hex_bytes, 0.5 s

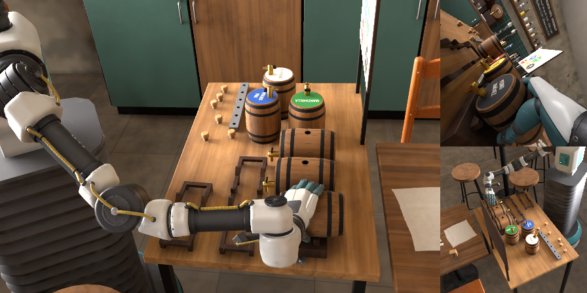R 127 830 807, 43 78 45, 10 -54 83, 96, tips 16 -14 121, 21 110 121, 4 107 125, -13 105 122, -28 102 104. Base. Camera 918, -6 60 79, 100 10 0

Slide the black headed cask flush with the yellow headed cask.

8988267A78378008410917F184380C7F47D580A80A7F28008037F080C800800800800800800
